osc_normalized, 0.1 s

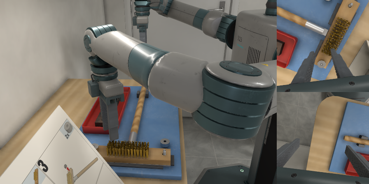R 444 -346 169, 0 0 -100, 20 98 0, 128. L 627 182 103, 1 1 -100, -31 95 0, 45. Camera 613 765 505, -11 -89 -44, -99 14 -4

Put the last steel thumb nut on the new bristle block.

[0.000, 0.000, 0.000, 0.000, 0.000, 0.000, -1.00, -0.140, -0.010, -0.005, -0.004, 0.002, 0.226, 0.30]
